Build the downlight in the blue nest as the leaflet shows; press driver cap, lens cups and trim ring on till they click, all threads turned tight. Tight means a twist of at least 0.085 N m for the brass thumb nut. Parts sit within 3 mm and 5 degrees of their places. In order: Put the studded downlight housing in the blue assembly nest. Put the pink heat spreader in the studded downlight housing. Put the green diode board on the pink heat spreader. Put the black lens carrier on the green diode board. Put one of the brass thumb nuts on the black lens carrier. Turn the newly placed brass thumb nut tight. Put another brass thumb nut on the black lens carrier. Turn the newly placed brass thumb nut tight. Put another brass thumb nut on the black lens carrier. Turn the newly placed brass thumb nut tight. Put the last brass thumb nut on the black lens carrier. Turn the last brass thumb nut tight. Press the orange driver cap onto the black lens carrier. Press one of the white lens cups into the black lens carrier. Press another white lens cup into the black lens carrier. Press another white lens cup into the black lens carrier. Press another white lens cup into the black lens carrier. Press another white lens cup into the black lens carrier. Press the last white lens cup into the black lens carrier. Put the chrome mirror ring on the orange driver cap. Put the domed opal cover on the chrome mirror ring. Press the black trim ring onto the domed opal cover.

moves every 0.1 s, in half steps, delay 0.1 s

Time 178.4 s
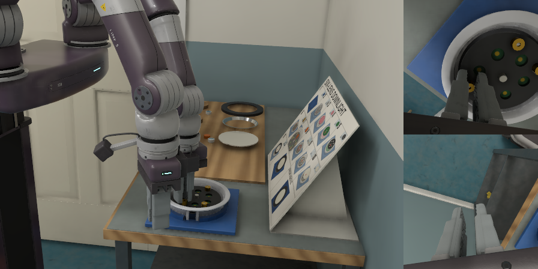C520 R483603417500600500465500594017e448491442 L494625477500600500596500529012e468510508

L505500503498602499500
L506500501498600499500
L506500501500600500500
L506500499501602498500
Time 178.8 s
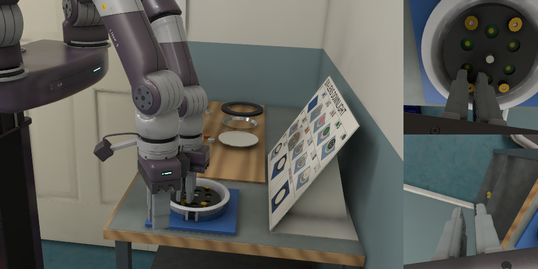C520 R483603417500600500465500594017e448491442 L495625477499600499589501455012e469511509

L504500498501602498500
L504498498498604499500
L502500497498602499500
L501498494500602500500
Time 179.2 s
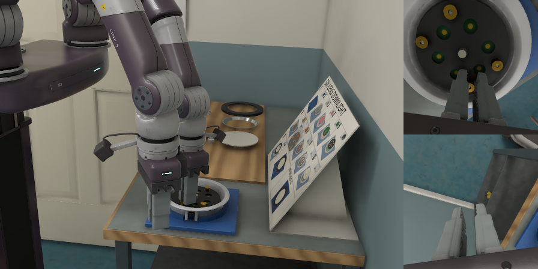C520 R483603417500600500465500594017e448491442 L496625476499600500532501405012e469512508

L499498494500600500500
L497500493498594499510
L498500496498560499504
L497500501500514500500
